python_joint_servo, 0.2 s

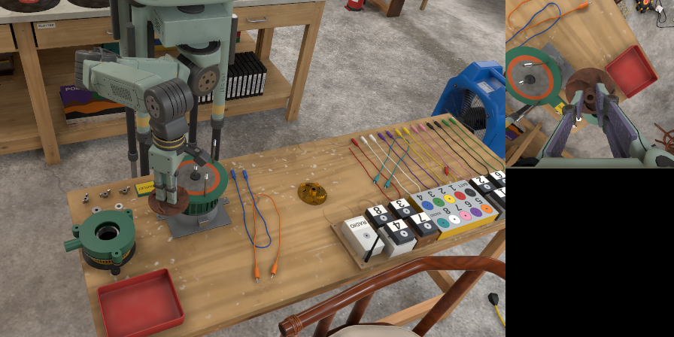R joints 72 110 -71 85 -70 110 -30, 686 -224 248, -1 1 -100, 76 -64 -2, 20. Torso joints 613. Base. Camera 1357 -430 998, -62 38 -69, 41 90 13
arm.servo_j([1.258, 1.919, -1.247, 1.484, -1.216, 1.914, -0.524])
arm.gripper.move(0.020)
torso.move(0.613)
base.move(0.000, 0.000, 0.000)

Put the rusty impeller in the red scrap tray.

arm.servo_j([1.155, 1.899, -1.327, 1.263, -1.316, 1.896, -0.680])
arm.gripper.move(0.014)
